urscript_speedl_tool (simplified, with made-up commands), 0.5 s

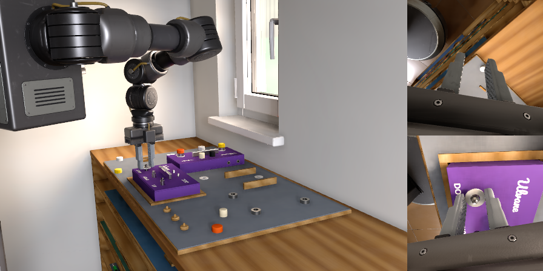R -193 352 1270, 0 100 0, 82 0 57, 27. L -492 156 1559, 0 100 0, 53 0 85, 30. Base. Camera 420, -1 21 98, 100 4 0

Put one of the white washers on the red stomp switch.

right: speedl(in_tool([0.000, 0.000, 0.019, 0.00, -0.01, 0.00]), a=5)
right: rq_move(254)
left: speedl(in_tool([0.000, 0.000, 0.000, 0.00, 0.00, 0.00]), a=5)
left: rq_move(186)
set_base([0.000, 0.000, 0.000])
